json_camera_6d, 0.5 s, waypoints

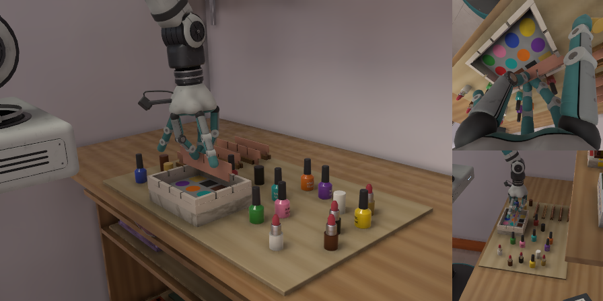R -60 4 986, 10 96 27, 78 -25 58, 2, tips 0 -7 147, 99 -32 141, 7 8 147, -6 8 148, -99 -32 140. Base. Camera 1270, -5 -95 -30
{"arm": {"position": [-0.060, 0.004, 0.986], "rotation": [-0.622, -0.155, 0.768, 0.777, -0.246, 0.579], "gripper": 0.002, "thumb": [0.000, -0.007, 0.147], "index": [0.099, -0.032, 0.141], "middle": [0.007, 0.008, 0.147], "ring": [-0.006, 0.008, 0.148], "little": [-0.099, -0.032, 0.140]}, "base": [0.000, 0.000, 0.000]}

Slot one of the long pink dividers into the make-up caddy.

{"arm": {"position": [-0.059, 0.024, 0.992], "rotation": [-0.630, -0.170, 0.758, 0.771, -0.253, 0.584], "gripper": 0.000, "thumb": [0.000, 0.000, 0.143], "index": [0.100, -0.032, 0.140], "middle": [0.002, 0.003, 0.143], "ring": [-0.001, 0.001, 0.143], "little": [-0.100, -0.032, 0.140]}, "base": [0.000, 0.000, 0.000]}
